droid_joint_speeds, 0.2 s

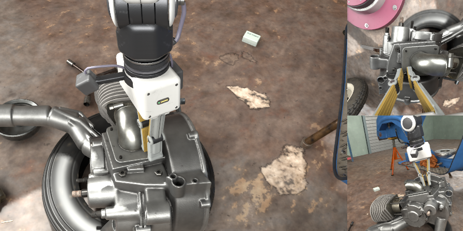R joints 37 102 68 -36 16 63, 358 -308 338, -14 -9 -99, 90 41 -17, 13. Camera 24 -275 871, 60 -11 -79, -4 -99 10

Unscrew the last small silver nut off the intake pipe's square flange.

[0.03, 0.01, -0.06, 0.22, 0.05, -1.05, 0.84]
